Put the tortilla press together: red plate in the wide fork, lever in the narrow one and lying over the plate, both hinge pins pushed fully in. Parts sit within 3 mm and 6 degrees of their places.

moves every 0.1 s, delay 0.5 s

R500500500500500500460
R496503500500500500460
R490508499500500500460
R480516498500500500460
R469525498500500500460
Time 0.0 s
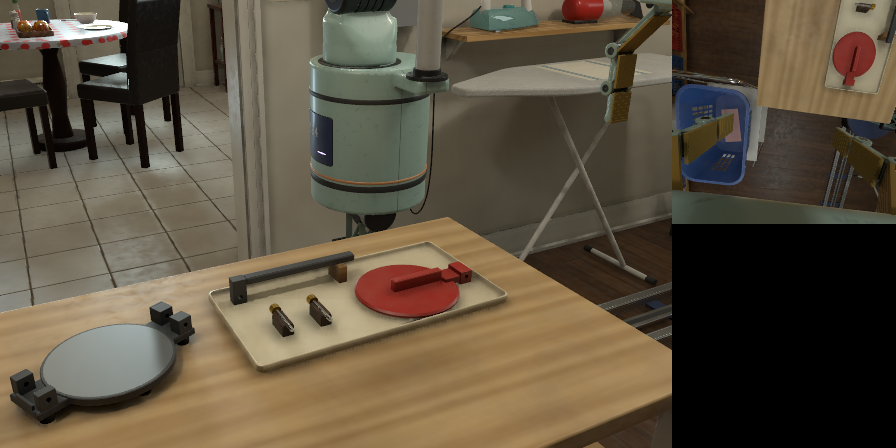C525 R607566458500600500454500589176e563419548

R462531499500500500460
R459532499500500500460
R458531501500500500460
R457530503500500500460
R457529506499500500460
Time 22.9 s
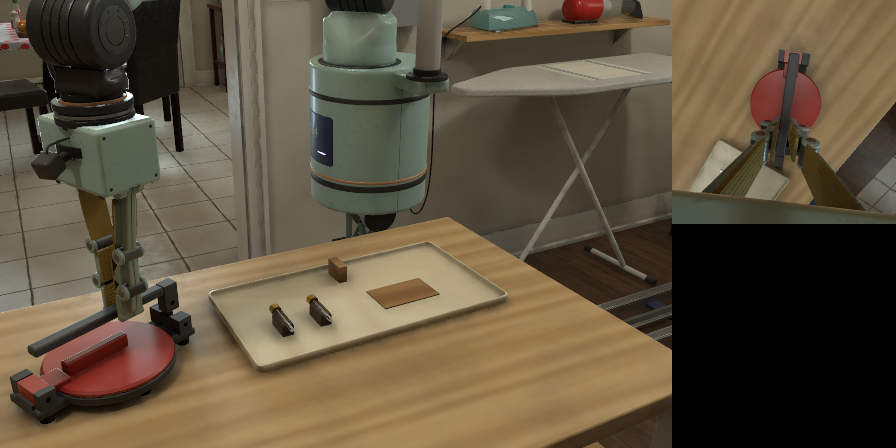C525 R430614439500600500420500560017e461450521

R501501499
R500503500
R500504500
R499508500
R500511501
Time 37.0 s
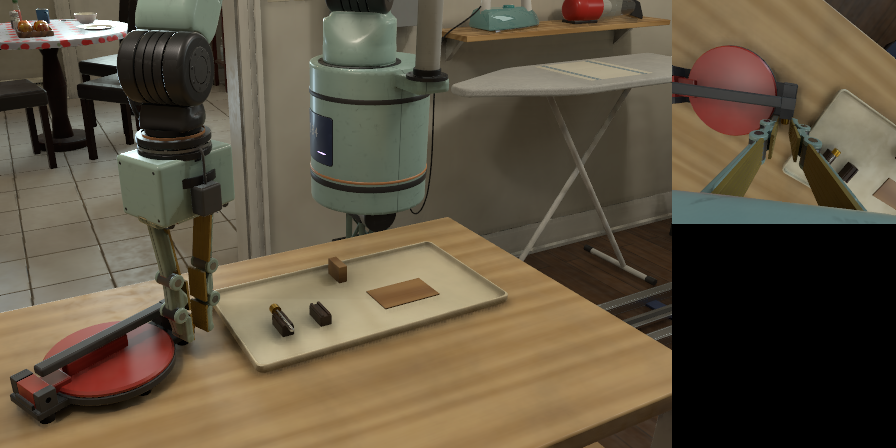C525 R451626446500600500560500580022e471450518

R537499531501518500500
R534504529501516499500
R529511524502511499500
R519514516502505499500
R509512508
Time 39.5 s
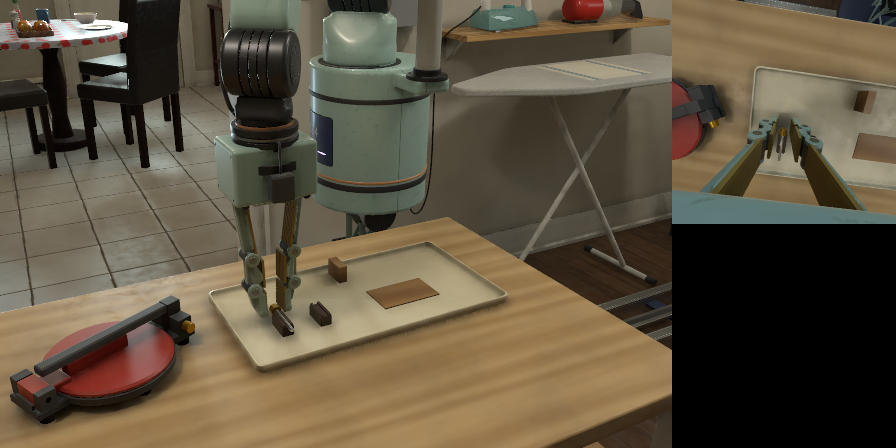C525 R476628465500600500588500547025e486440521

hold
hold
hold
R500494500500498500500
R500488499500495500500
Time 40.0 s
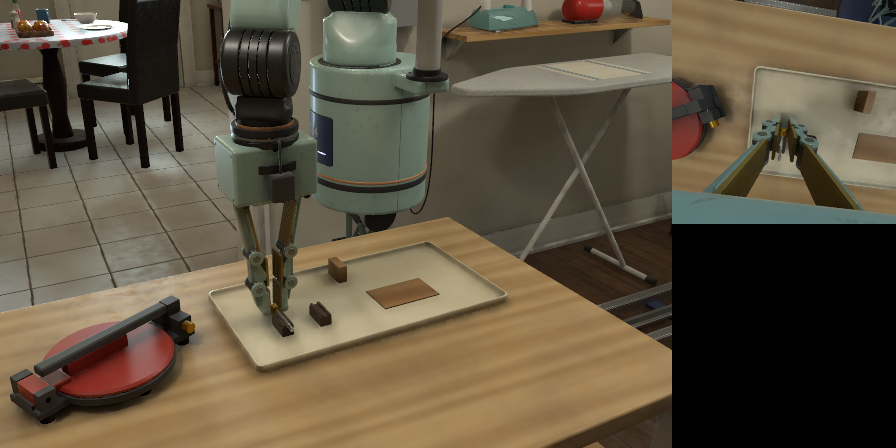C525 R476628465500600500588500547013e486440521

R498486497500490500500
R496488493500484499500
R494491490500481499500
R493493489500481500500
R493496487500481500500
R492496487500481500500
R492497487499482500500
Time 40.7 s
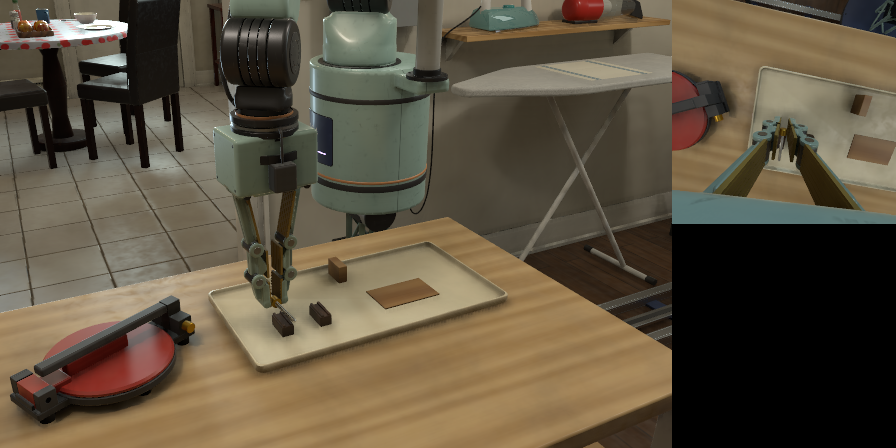C525 R475624465500600500584500554013e487437523

R492498487499482501500
R492499486499481501500
R492500487500481500500
R492500487499481500500
R492500487499481500500
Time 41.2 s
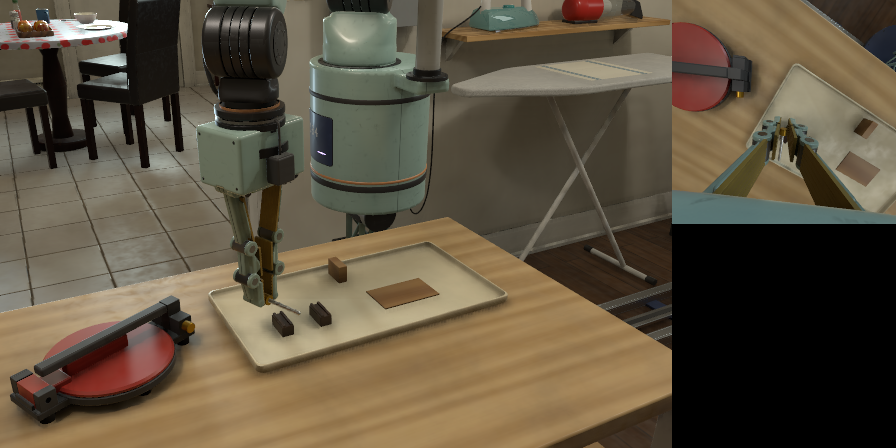C525 R472620459500600501559499581013e485438523

R493499487499482500500
R493500487499482500500
R492500487499481501500
R492501487499481501500
R492500487499481500500
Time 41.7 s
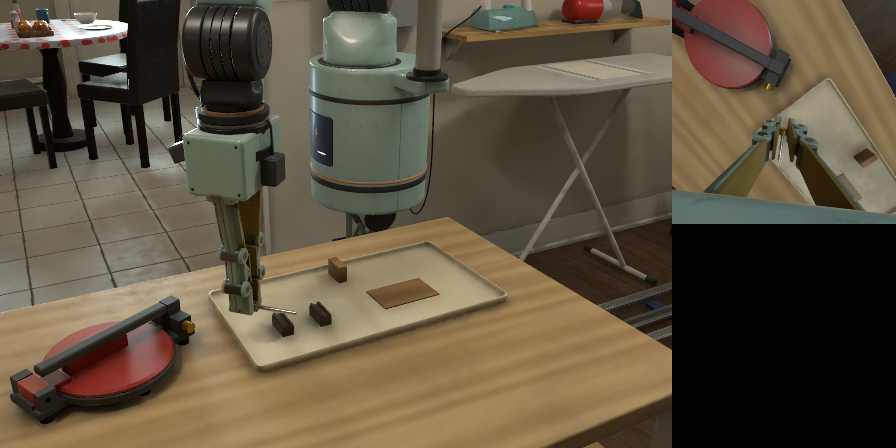C525 R468620452500600501530499595013e482441521

R492500487500481500500
R492500487500481500500
R492500486499482501500
R492501487499482500500
R492500487499481500500
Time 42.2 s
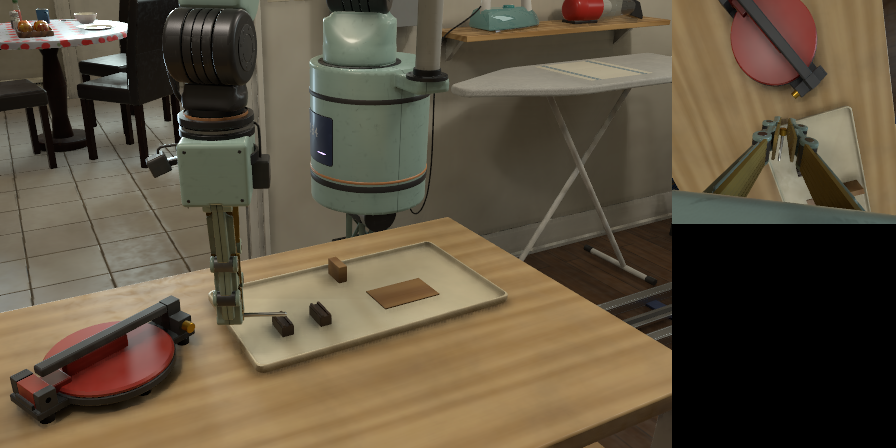C525 R464620444500600500491500600013e480445518

R492500487499481500500
R492499487499481501500
R492500486499481501500
R493501487499482500500
R493500487499482500500
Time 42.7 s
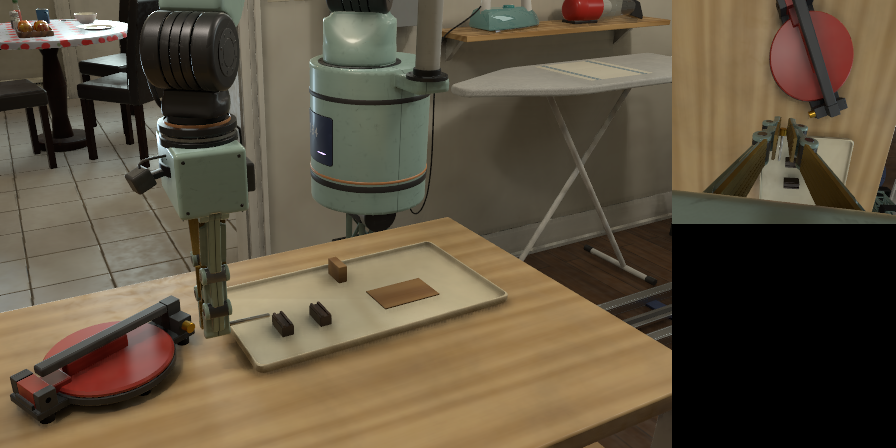C525 R460620438500600500460500591013e478450516

R492500487499481500500
R492500487500481500500
R492501487500481500500
R492500486499481501500
R492500486499481501500
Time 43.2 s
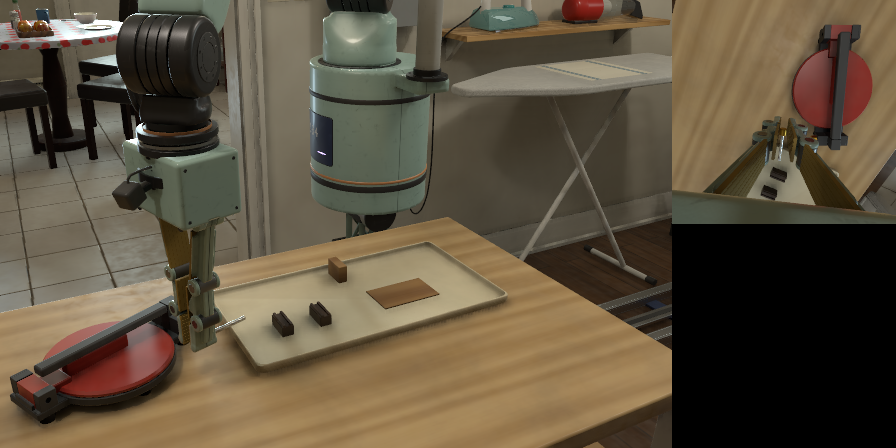C525 R455620430500600500427500568013e476455514

R493500487499481500500
R492501487499481500500
R492500487499481500500
R492500487499482500500
R492500487499482501500
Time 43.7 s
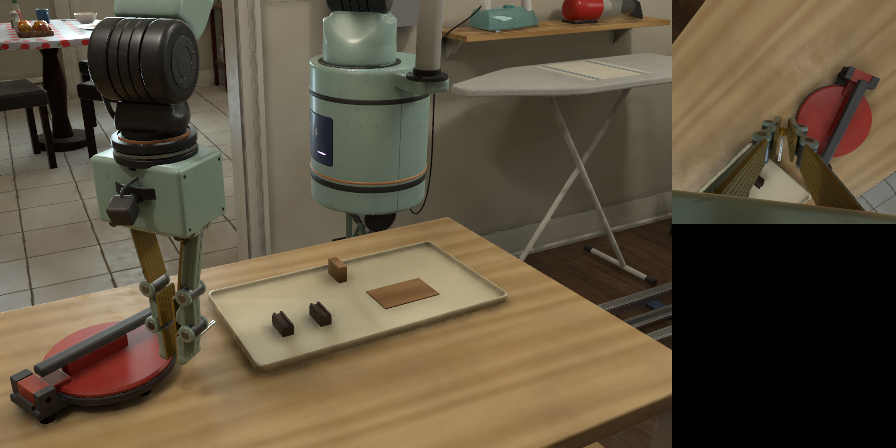C525 R451620422500600501407500538013e474461511

R492500487499481501500
R492500487499481501500
R492501487499482500500
R492501487499481500500
R492500486499481500500
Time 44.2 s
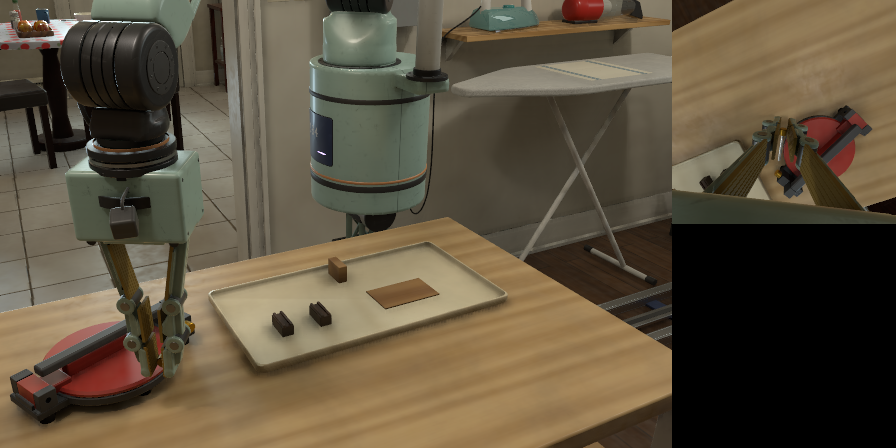C525 R448620416500600501400500505013e472468508

R492500487499481500500
R492501487499481501500
R492501487499481501500
R492502487500482500500
R492503487500482500500
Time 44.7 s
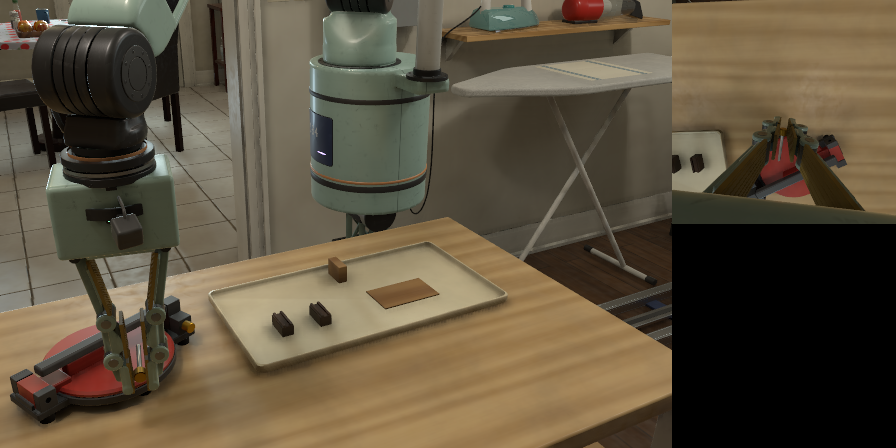C525 R443620408500600500406500466013e470475506

R491504488499482500500
R489508488499487501500
R487511488499492501500
R490512492
R493509498
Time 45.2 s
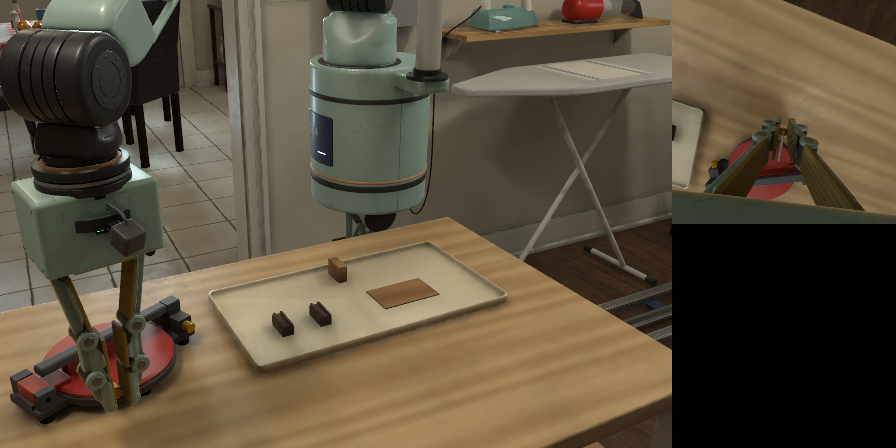C525 R439620401500600500424500435013e468485503

R496505500
R499503501499500500500
hold
hold
hold
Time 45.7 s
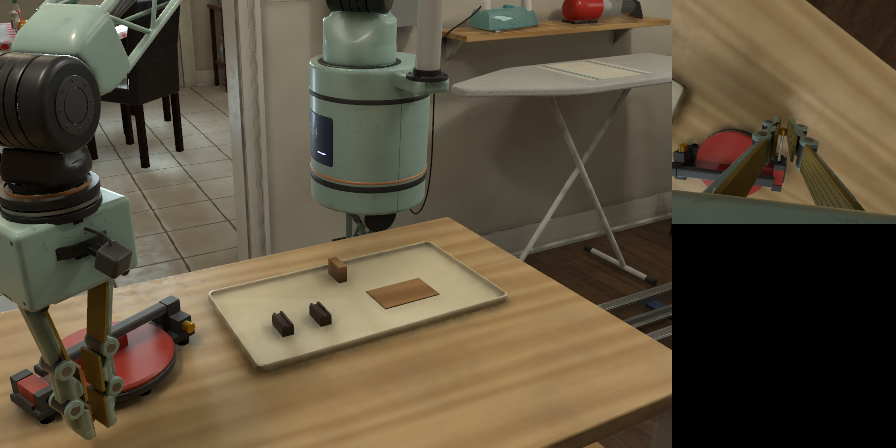C525 R433624395500600501440501420013e465498500

hold
R498501501
R496502503
R495501504
R494500504
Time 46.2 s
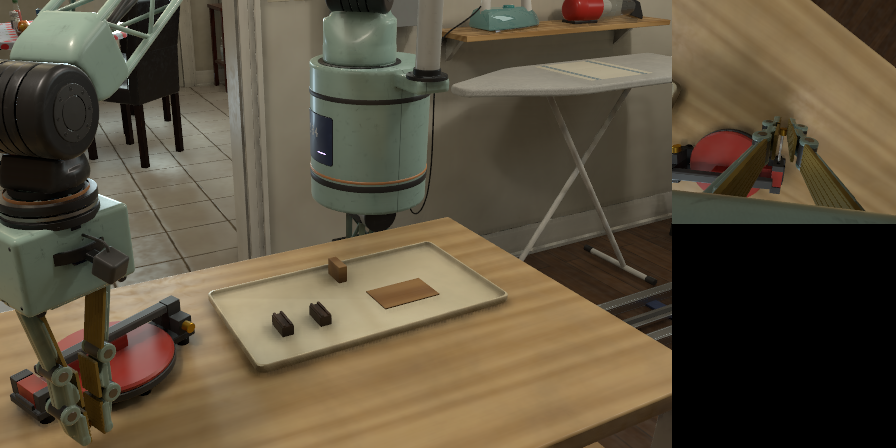C525 R433626395500600499439499420013e465498501

R492499506
R490500508
R489500509
R488500509
R488500510
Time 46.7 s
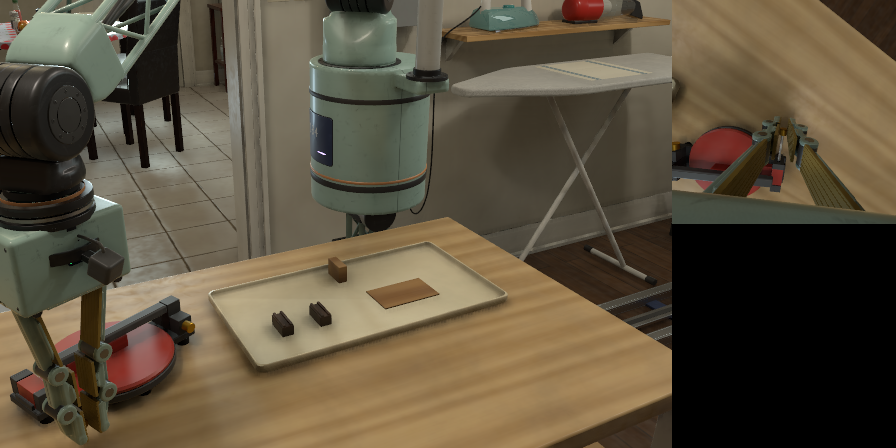C525 R431626396500600500439500420013e464497501

R488500510
R489500508
R491500507
R493500506
R494500505
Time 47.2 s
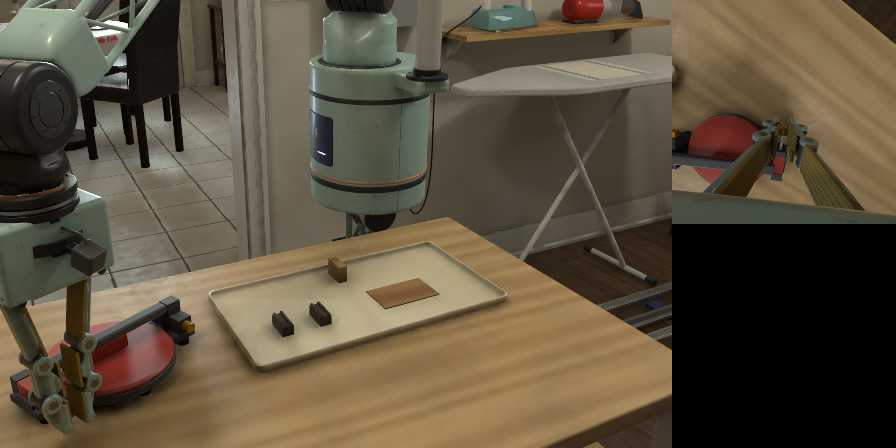C525 R425626401500600499439499420013e460494503

hold
hold
R499500500500500501510
R499500500500500500508
hold
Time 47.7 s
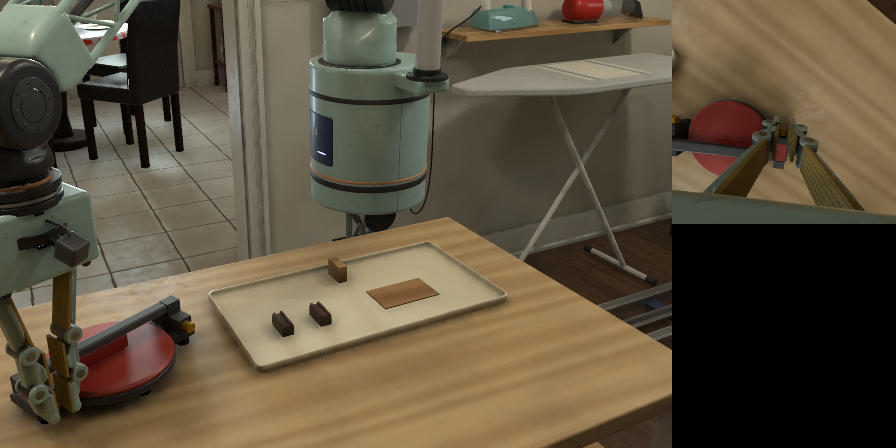C525 R420626404500600499439500420013e457491505

hold
R501499500
R503494498
R505486496500500501538
R508472493
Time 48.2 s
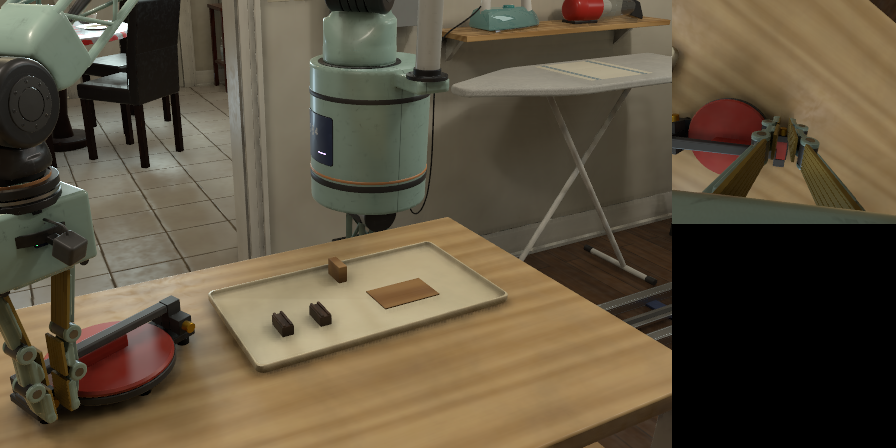C525 R419626405500600499439500420021e456490505

R511461492
R511454491
R511457492
R508469494501500499500
R505480497
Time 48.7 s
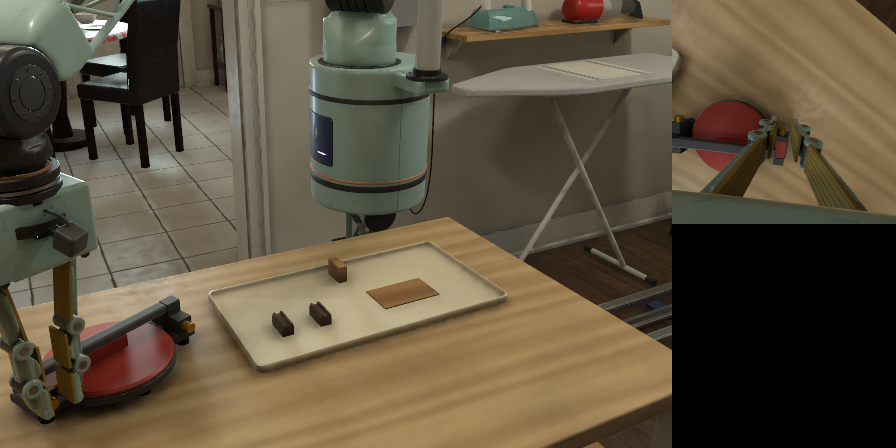C525 R421622404500600499439499420029e457489505

R501492499
R500498500
hold
hold
R500500500
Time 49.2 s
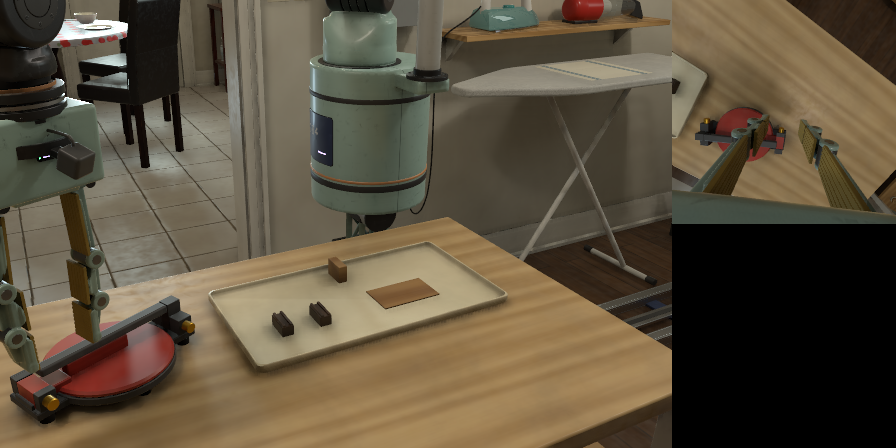C525 R426601400499600499439499420060e462479507

hold
hold
hold
hold
hold
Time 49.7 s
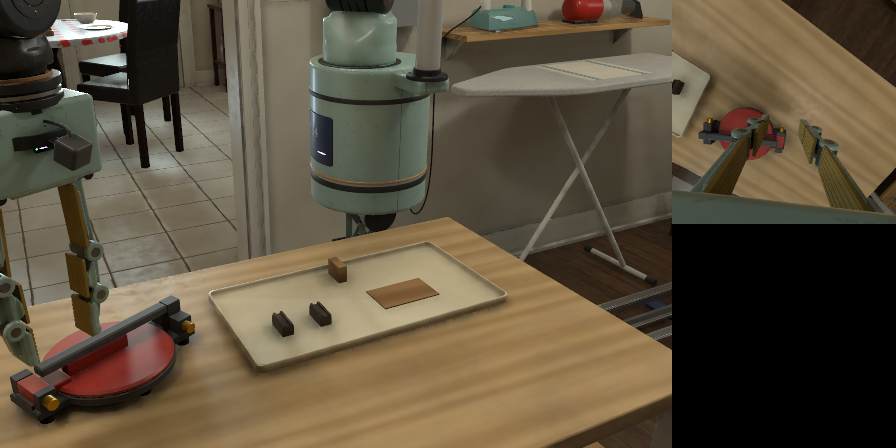C525 R426600400500600499439500420060e462479507

hold
hold
hold
hold
hold
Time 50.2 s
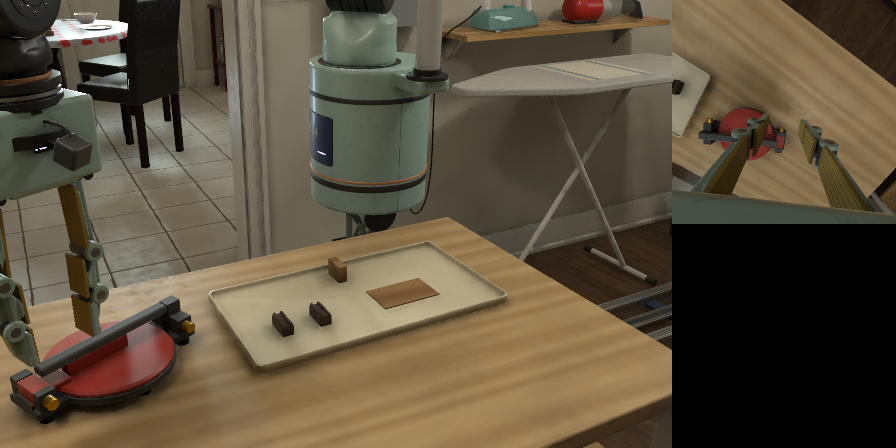C525 R426600400500600500439500420060e462479507

done
